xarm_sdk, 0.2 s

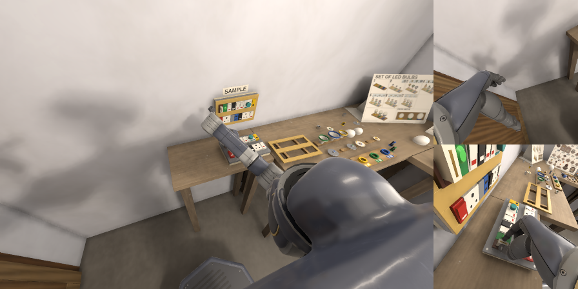R 524 -405 60, 34 -4 -94, -32 -95 -7, 0, tips 16 36 124, 16 57 126, 6 45 63, -10 43 56, -22 42 51. L 389 323 314, 0 0 -100, -100 0 0, 96, tips 15 12 123, 21 -106 124, 4 -106 125, -13 -107 122, -28 -104 102. Base. Head -35 45. Camera 99 -45 587, 59 -41 -70, -57 -82 0
right.set_servo_cartesian([523.7, -404.8, 59.7, -175.6, -19.8, -20.1])
right.set_gripper_position(3)
right.move_thumb(15.8, 35.5, 124.3)
right.move_index(15.9, 56.7, 125.8)
right.move_middle(6.4, 45.1, 62.7)
right.move_ring(-10.0, 43.3, 55.7)
right.move_little(-21.9, 41.6, 51.0)
left.set_servo_cartesian([388.7, 322.7, 314.4, 179.9, -0.1, -90.0])
left.set_gripper_position(850)
left.move_thumb(15.1, 12.0, 123.1)
left.move_index(21.1, -105.7, 124.2)
left.move_middle(4.0, -106.2, 125.3)
left.move_ring(-12.5, -106.9, 121.5)
left.move_little(-28.1, -104.4, 102.2)
base.move(0.0, 0.0, 0.0)
head.move(-34.6, 44.6)

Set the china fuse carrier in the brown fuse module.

right.set_servo_cartesian([525.2, -402.8, 54.3, -179.5, -17.7, -18.8])
right.set_gripper_position(0)
right.move_thumb(16.0, 52.4, 118.4)
right.move_index(19.0, 39.1, 118.6)
right.move_middle(6.4, 45.1, 62.6)
right.move_ring(-10.1, 43.6, 55.5)
right.move_little(-21.3, 40.9, 51.6)
left.set_servo_cartesian([389.3, 322.2, 314.3, 179.8, -0.1, -90.0])
base.move(-0.1, 0.0, 0.0)
